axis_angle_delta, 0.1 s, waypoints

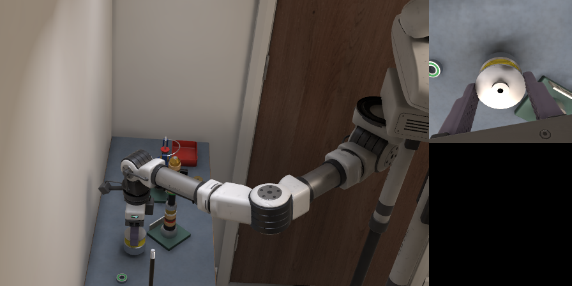R 806 130 69, 0 0 -100, 18 -98 0, 56. Camera 544 1287 1189, 6 -82 -56, -98 -14 10

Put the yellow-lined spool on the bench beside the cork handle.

position: 0.1 0.0 -1.3; rotation: -0.12 -0.57 0.81 0.6; gripper: 4.6
